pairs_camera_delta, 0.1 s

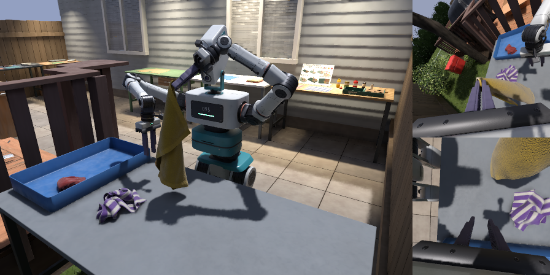R -286 72 1402, 0 95 32, -56 27 -79, 39. L -120 -204 1084, -74 66 -12, 5 23 97, 5. Base. Camera 739, -1 -93 -37

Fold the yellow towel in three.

R: position x=+0 y=+0 z=+0 | L: position x=+34 y=+31 z=-13 rotation rx=-0.9 ry=+0.3 rz=-4.9 grip=-5 | base forward=+0 left=+0 turn_left=+0.0
